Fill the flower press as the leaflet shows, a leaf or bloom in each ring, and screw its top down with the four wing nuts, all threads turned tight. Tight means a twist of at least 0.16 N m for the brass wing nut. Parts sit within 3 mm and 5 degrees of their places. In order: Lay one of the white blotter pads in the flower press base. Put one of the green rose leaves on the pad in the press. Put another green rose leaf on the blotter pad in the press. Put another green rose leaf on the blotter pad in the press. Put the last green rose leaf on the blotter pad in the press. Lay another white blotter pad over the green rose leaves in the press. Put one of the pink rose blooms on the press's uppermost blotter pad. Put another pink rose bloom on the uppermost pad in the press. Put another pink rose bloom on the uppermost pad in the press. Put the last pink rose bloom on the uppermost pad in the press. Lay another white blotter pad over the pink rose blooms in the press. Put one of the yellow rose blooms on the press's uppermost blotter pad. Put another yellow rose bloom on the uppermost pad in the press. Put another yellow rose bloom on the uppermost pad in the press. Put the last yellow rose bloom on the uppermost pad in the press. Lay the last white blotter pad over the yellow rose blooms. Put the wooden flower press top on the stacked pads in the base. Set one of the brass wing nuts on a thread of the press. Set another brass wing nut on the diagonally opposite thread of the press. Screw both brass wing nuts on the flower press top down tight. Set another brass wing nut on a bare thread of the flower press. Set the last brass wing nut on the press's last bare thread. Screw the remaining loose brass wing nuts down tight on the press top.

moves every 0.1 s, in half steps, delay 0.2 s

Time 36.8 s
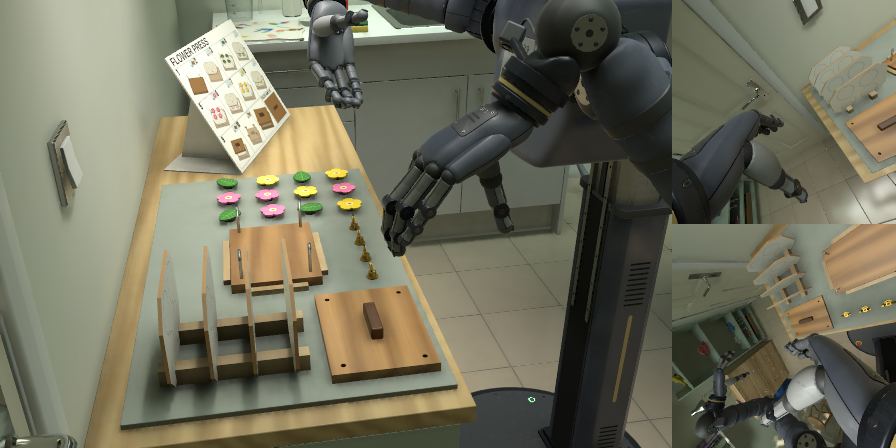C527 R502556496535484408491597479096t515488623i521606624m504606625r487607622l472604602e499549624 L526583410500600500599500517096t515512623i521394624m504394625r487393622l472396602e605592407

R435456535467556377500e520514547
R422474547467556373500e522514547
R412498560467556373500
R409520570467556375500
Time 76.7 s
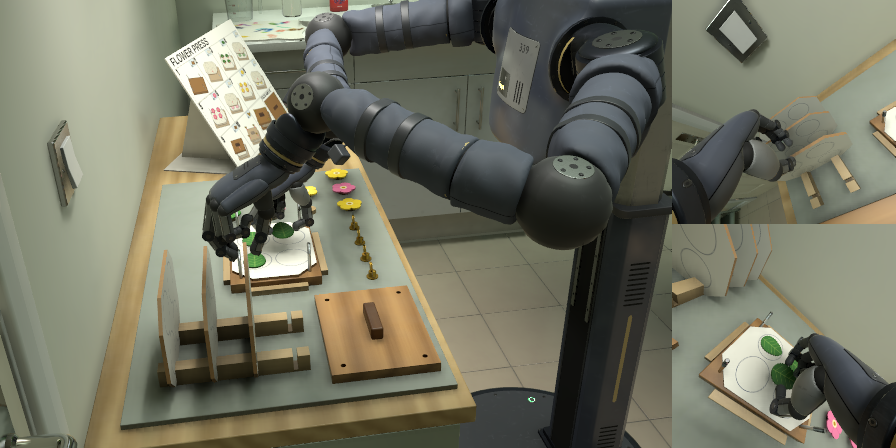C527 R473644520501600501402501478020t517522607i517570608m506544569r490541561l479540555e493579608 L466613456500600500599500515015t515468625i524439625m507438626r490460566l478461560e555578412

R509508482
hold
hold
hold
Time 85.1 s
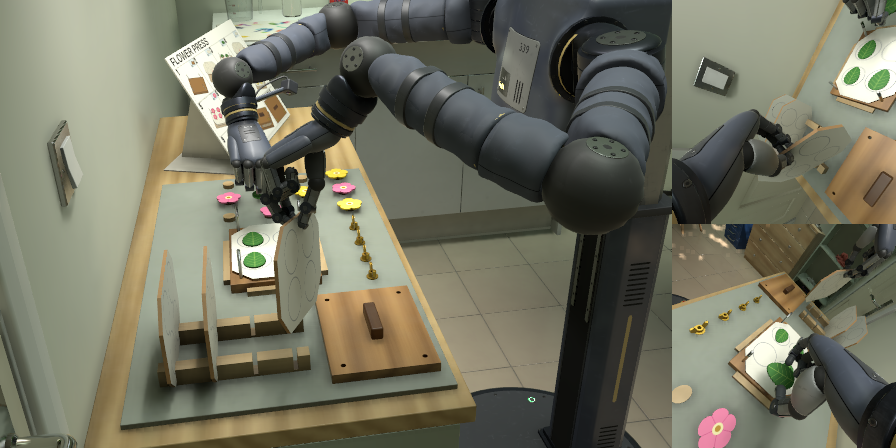C527 R464636542500600500549500413020t517521607i517570608m506544569r490541561l478540555e496579620 L484605462499597475597495477000t515461624i524446625m506446626r490457556l478458551e561572409

R521526477500426500500e484510417
R521528477502424500500e490510412
R519526477500426502500e492506414
R519524479500428500500
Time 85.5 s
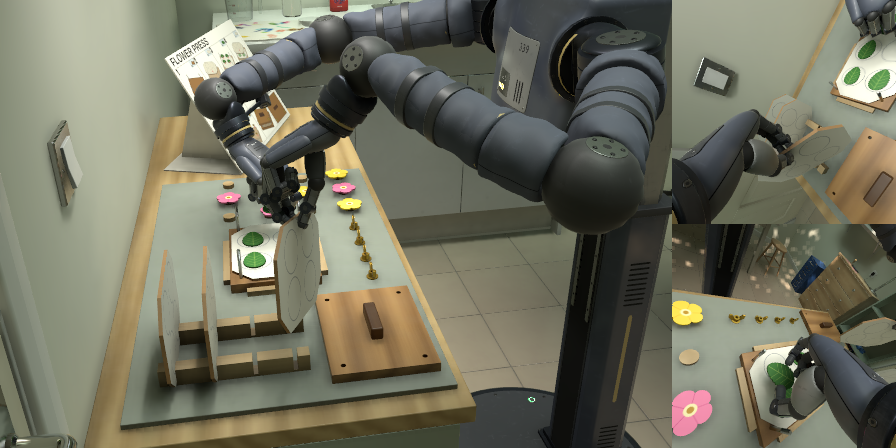C527 R468640537501600500585499447020t517521607i517570608m506544569r490541561l478540555e494580607 L484605462499597475597495477000t515461624i524446625m506446626r490457556l478458551e561572409

R517522481500434500500
R515518485500450500500
R510512490502466502500
R506506496502482502500
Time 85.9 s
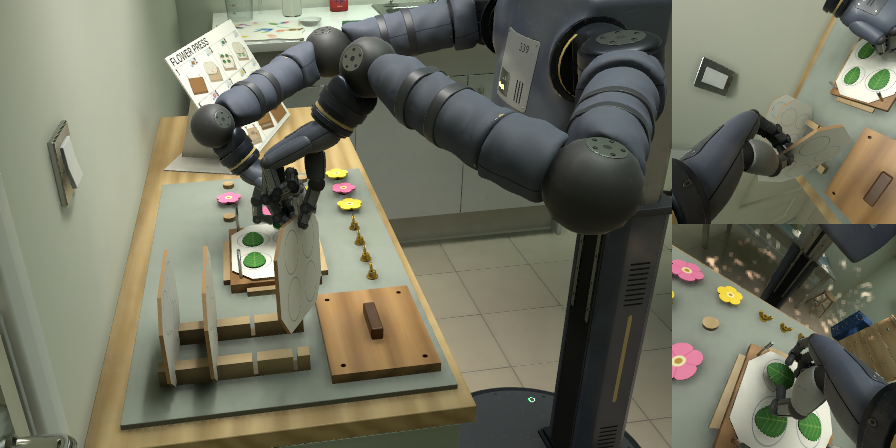C527 R473646533501600500600499499020t517521607i517570608m506544569r490541561l478540555e493582589 L484605462499597475597495477000t515461624i524446625m506446626r490457556l478458551e561572409

R502502500500496500500
hold
hold
R502508500
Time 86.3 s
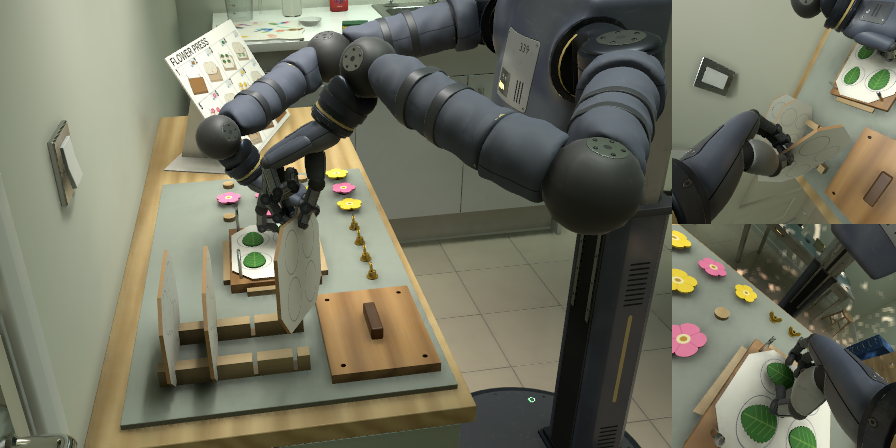C527 R474647531500600500599500515020t517521607i517570608m506544569r490541561l478540555e494583585 L484605462499597475597495477000t515461624i524446625m506446626r490457556l478458551e561572409

R502516500500502500500
R502516500
R500512500 Lm500508496
hold
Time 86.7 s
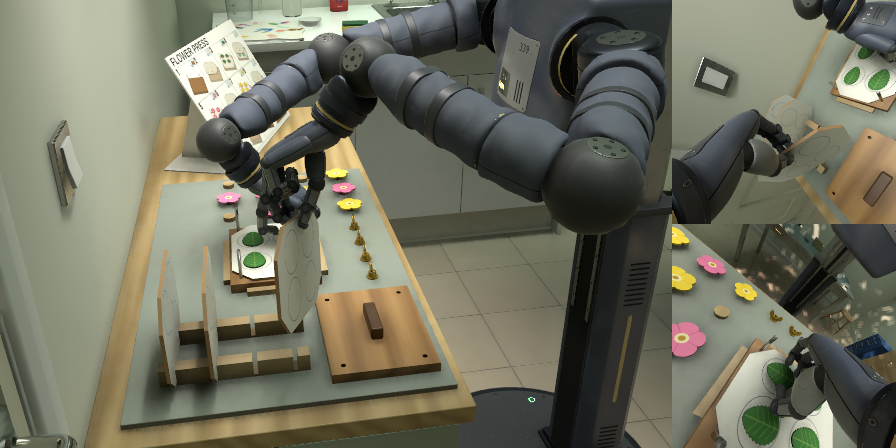C527 R474650531500600500599500514020t517521607i517570608m506544569r490541561l478540555e494584585 L484605462499597475597495477000t515461624i524446625m506446626r490457556l478458551e561572409

hold
hold
Ri500498499 L506500512492512500500
Rt500499500i500499500 L513500527484524499500
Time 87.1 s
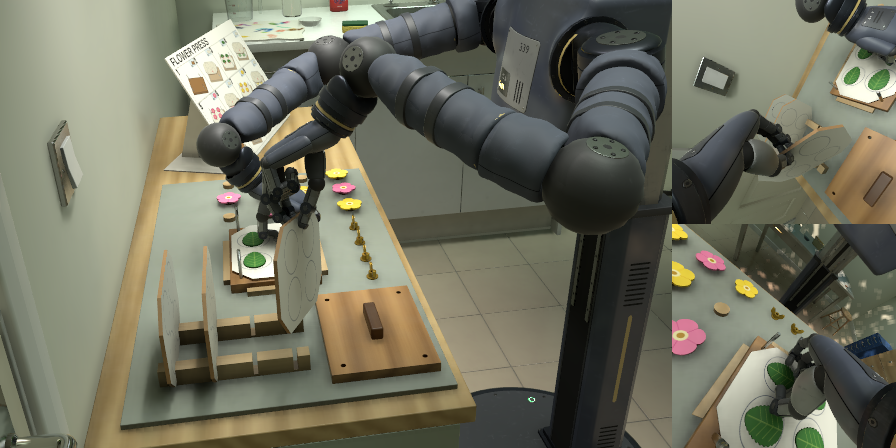C527 R474651531500600500599500514020t517521607i517570608m506544569r490541561l478540555e494585584 L484605462499597475597495477000t515461624i524446625m507446626r490457556l478458551e561572409

R502488504500504500500t500498500i500502500 L522500545474540497500
R505474512500510500500t500497500i500503500 L528500559464554496500
R511460530500526500500t499494501i499508500m500500501r500500501l500500501e493474570 L533502569458562494500
R520450549500546500500t499497500m500500503r500500502l500500502 L535502571456566494500
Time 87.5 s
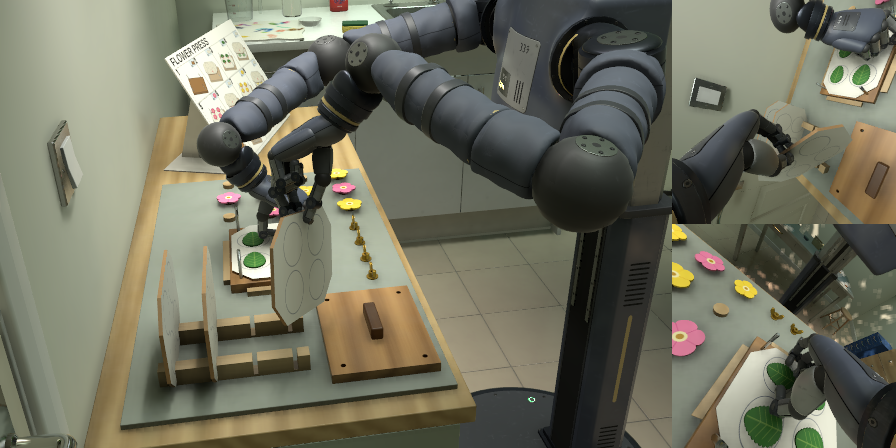C527 R475649532500600500599500512022t517520607i517571608m506544569r490541561l478540555e494584587 L487605468493592461589488456000t515461624i524446625m507446626r490457556l478458551e555572412

R527456565498562500500m500500504r500499503 L537504571456568494500
R533468575498570500500t500500499i500501499m500500504r500499503l500500502 L537504569456568492500
R535482579500574498500r500500502e540490648 L533506563456568492500e446478544
R533492577500574498500r500500502 L526512557456568494500e448478546
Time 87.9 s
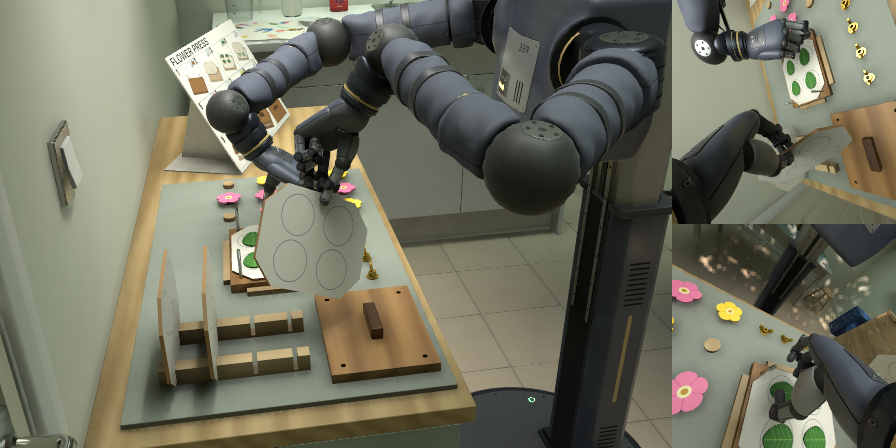C527 R479640543499600500597501475029t516516607i516578608m506544572r490540564l478540557e495579616 L493606483471575441556463426000t515461624i524446625m507446626r490457556l478458551e542569420

R533498577500574498500m500500501l500500501 L518516549456568494500
R535502577498574498500 L512520544456568494500
R535500577498574500500l501499501 L506524536456566494500
R533500577500574500500 L499526532458566494500
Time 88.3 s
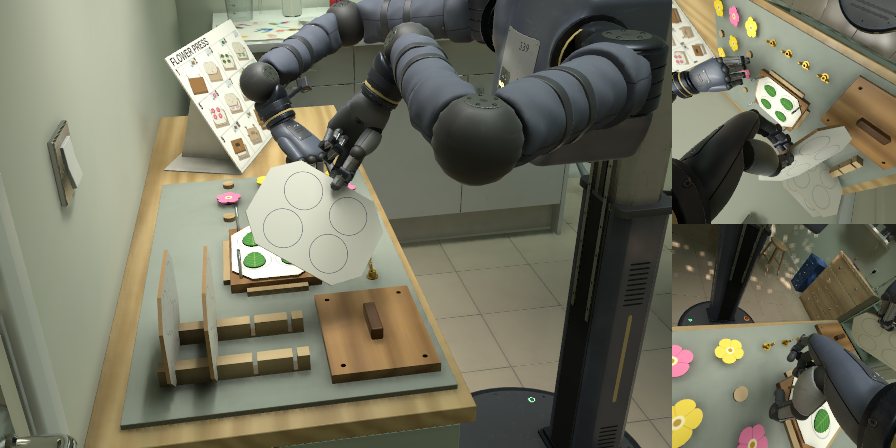C527 R485638558500600501573501432029t516516607i516578607m506544574r490540566l478540558e504577638 L497607494446559439518438424000t515461624i524446625m507446626r490457556l478458551e534566427

R533506577500574500500 L495528528458568494500
R533516575500572500500 L495528526456568494500
R533530571500568498500 L495526526458564494500
R529538565500562498500 L495522522462558494500
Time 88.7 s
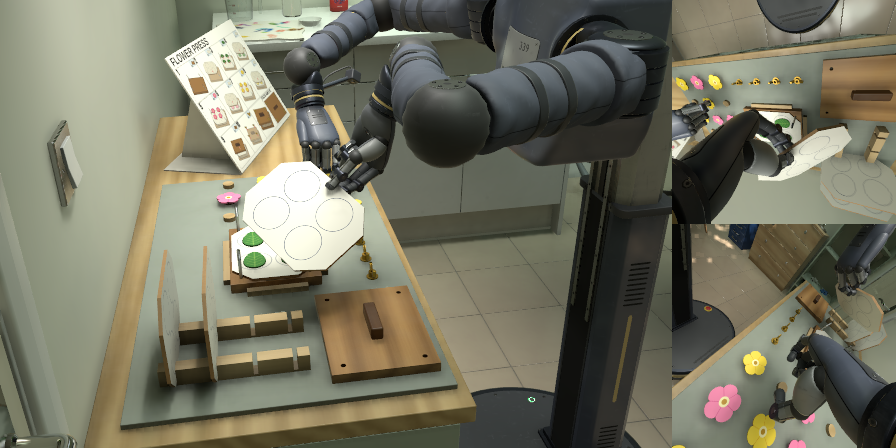C527 R493640578500600500517500401029t516516607i516578607m506544574r490540566l479539559e532574666 L496613503419543460477414455000t515461624i524446625m507446626r490457556l478458551e526564437

R522536549500548500500 L495516516472544495500
R515528529500532500500 L496512510482528497500
R507516514500514500500 L498506504492514498500
L498502500
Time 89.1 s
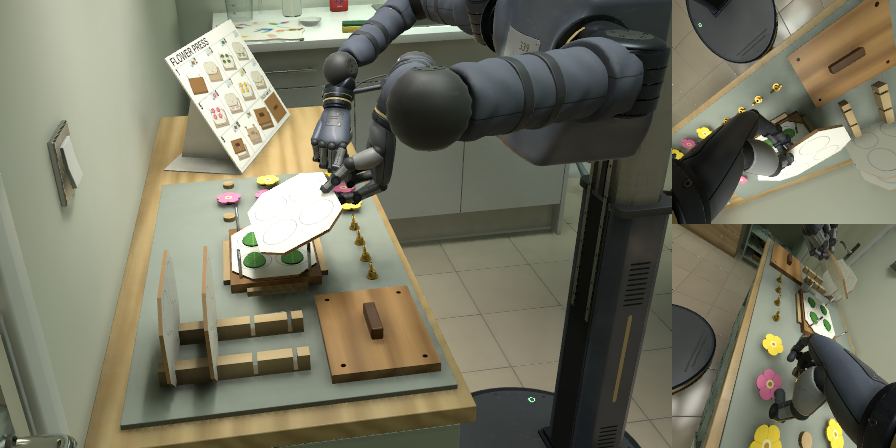C527 R498646590500600500478500402029t516516607i516578607m506544574r490540566l479539559e546572673 L494617508410539482463408488000t515461624i524446625m507446626r490457556l478458551e524562441

hold
R500498500500500500500
hold
hold
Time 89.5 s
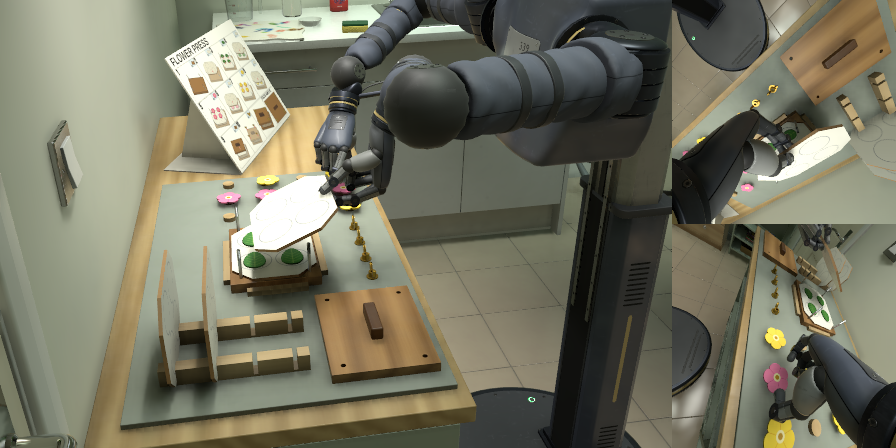C527 R499648591500600500472500404029t516516607i516578607m506544574r490540566l479539559e548572674 L494618509409539486461408494000t515461624i524446625m507446626r490457556l478458551e523561441

hold
L502500498
Li499505498m498509495
hold
hold
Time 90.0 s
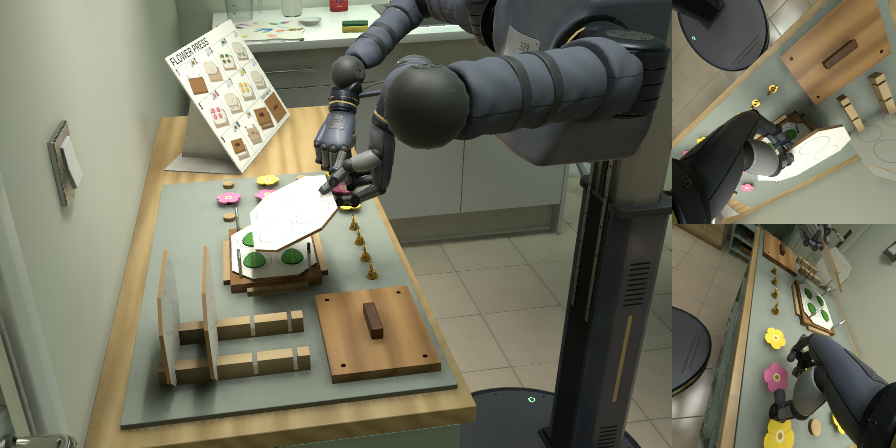C527 R499648592500600500472500404029t516516607i516578607m506544574r490540566l479539559e548571674 L494618509409539486461408494000t515461624i524446625m507446626r490457556l478458551e523561441

Rt499497503i499503503 L489500516
L473504535
L458508558498502500500e470498557
L451512570
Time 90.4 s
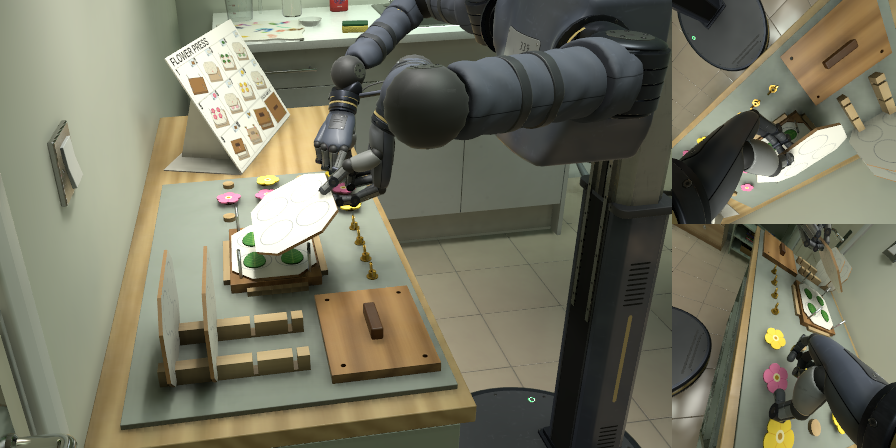C527 R499648591500600500472500404030t516516607i516578608m506544574r490540566l479539559e548572674 L493618510409539486461408494000t515461624i524446625m505447625r490457556l478458551e523562442

L458522558500502502500
L473536535
L489550514
L498552502
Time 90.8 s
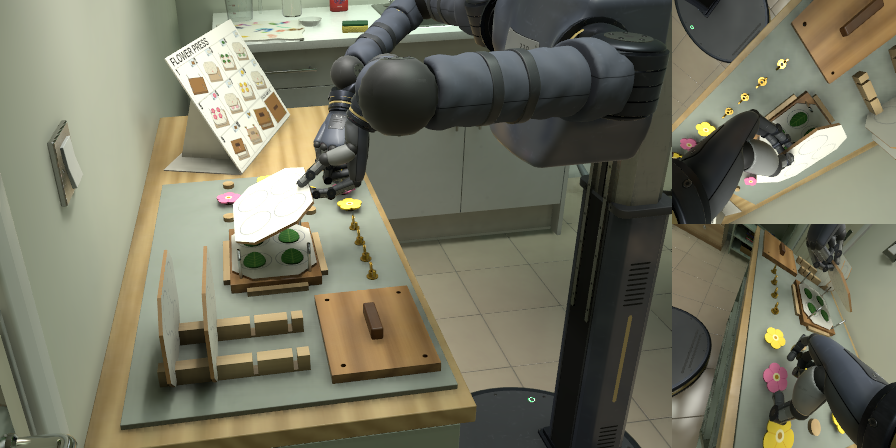C527 R499648592500600500472500404034t515513610i515581610m506544574r490540566l479539559e549572674 L483623524409538487462408495000t515461624i524446625m505447625r490457556l478458551e516565457

L498542498
L494534502500502500500i498507498m500507497
L494530504
R498506502 L496528504t498488496i498510497
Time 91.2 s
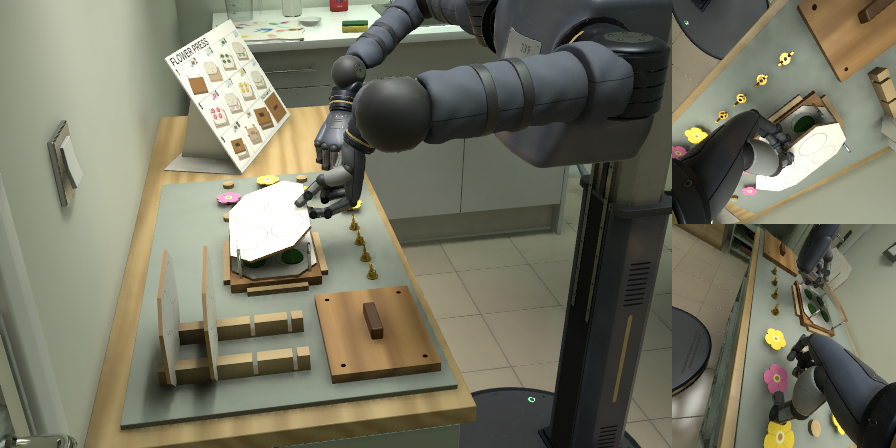C527 R500648591500600500472500404034t515513610i515581610m506544574r490540566l479539559e549572674 L482633524409538487462408495000t517461624i525444626m505447625r490457556l478458551e515570458

R498518502 L496526504
R498528500 L498526504t496489496
R498530500 L500526502
R498524502 L502524502i497511496
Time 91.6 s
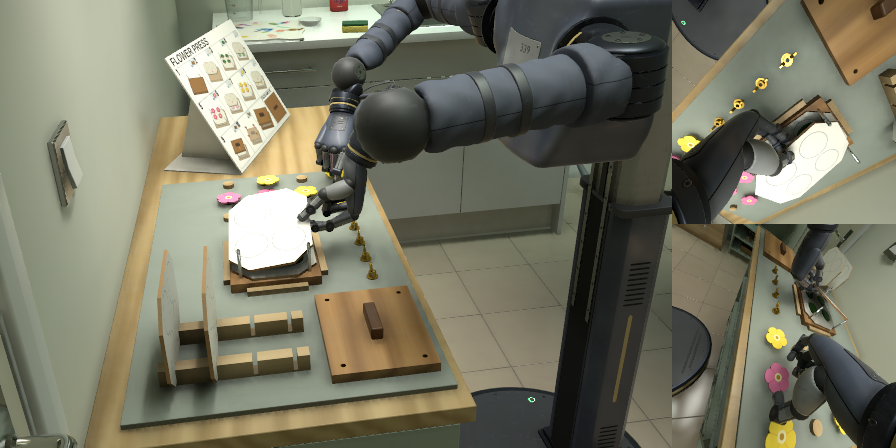C527 R500650591500600500472500404034t515513610i515581610m506544574r490540566l479539559e548572674 L483638524409538487462408495000t517460624i525443627m506447625r490457556l478458551e515573459

R500512500 L502514500
L502504498
hold
R500500500
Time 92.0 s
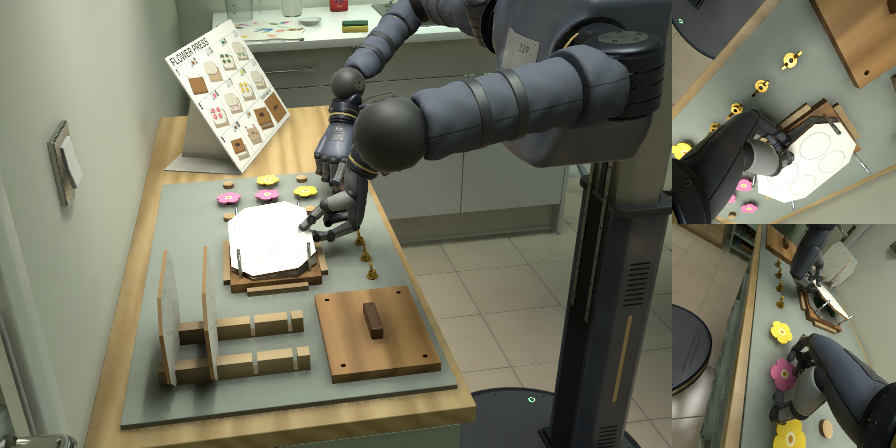C527 R499655592500600500472500404034t515513610i515581610m506544574r490540566l479539559e547574673 L483643525408538487462408495000t516460624i524444626m506447626r490457556l478458551e515576460

Rt501504497i501496497 Lt499491497i499505498m500507497
Rt501505497i501495497 Lt500497499i500502499m500502499
Ri501495498 Lt500501500i500499500m500499500
Rt501503499i501495500 Lt500502500i500498500m500498500
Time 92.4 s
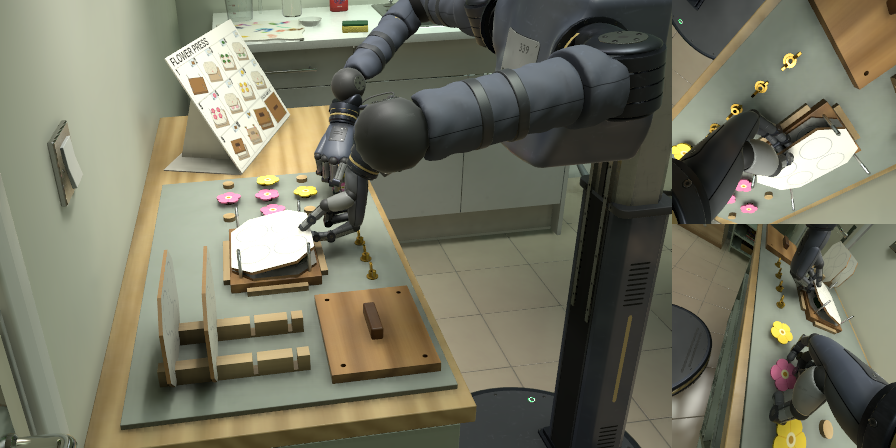C527 R499655592500600500472500404030t516515608i516578609m506544574r490540566l479539559e547574673 L483643525408538488462408495000t515461624i524446626m506446626r490457556l478458551e515576459

Rt501505499i501495500 Lt500503500i500497500m500497500
Rt500502499i500498499m500500499 Lt500504500i500496500m500496500
Rt500503499m500500497r500500498l500500498 Lt500504500i499495500m500495499r500502504l500501504
Rr500500497 Lr500501504l500501503
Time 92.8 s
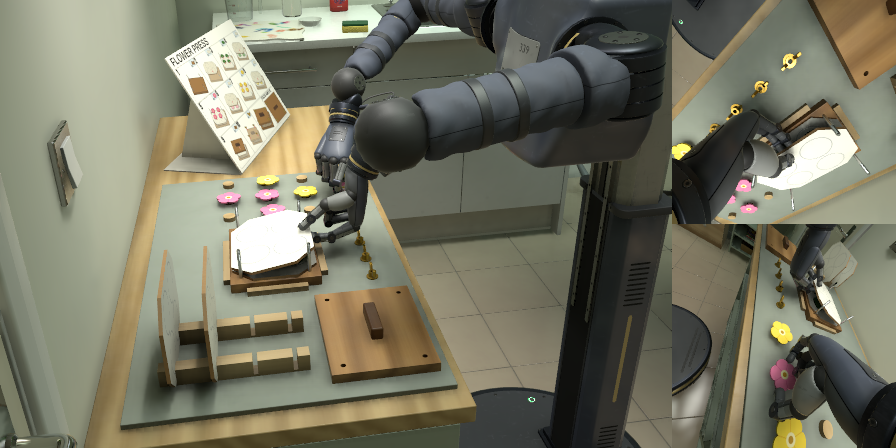C527 R499655592500600500472500404027t516517607i516575608m506544574r490540566l479539559e547574673 L483643525408538488462408495005t515463624i524443626m506443626r490457556l478458551e515576459

Rm500500497l500500497 Lr500502507l501502506
Rm500500497r500500497 Ll501501503
Lr500500504l500500503
Lr500500502l500500502
